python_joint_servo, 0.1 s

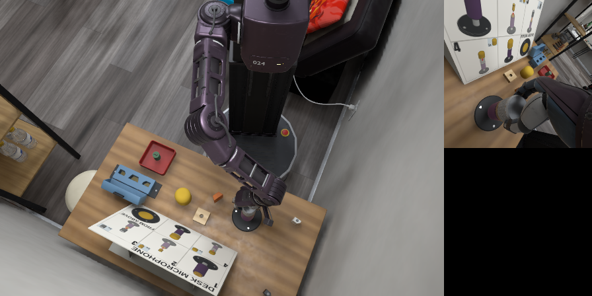R joints 91 4 -126 73 -85 79 -16, 508 -30 947, 3 22 -97, -11 -97 -22, 40, tips 13 11 105, 21 64 105, 5 64 105, -8 36 47, -19 35 43. Torso joints 786. Base. Camera 751 -80 2092, -36 -4 -93, -7 100 -2
arm.servo_j([1.585, 0.069, -2.205, 1.271, -1.478, 1.377, -0.274])
arm.gripper.move(0.040)
arm.move_thumb(0.013, 0.011, 0.105)
arm.move_index(0.021, 0.064, 0.105)
arm.move_middle(0.005, 0.064, 0.105)
arm.move_ring(-0.008, 0.036, 0.047)
arm.move_little(-0.019, 0.035, 0.043)
torso.move(0.786)
base.move(0.000, 0.000, 0.000)

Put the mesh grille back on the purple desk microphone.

arm.servo_j([1.561, 0.030, -2.219, 1.097, -1.224, 1.418, 0.053])
arm.gripper.move(0.026)
arm.move_thumb(0.014, 0.030, 0.101)
arm.move_index(0.019, 0.055, 0.103)
arm.move_middle(0.005, 0.054, 0.103)
arm.move_ring(-0.009, 0.036, 0.047)
arm.move_little(-0.018, 0.034, 0.043)
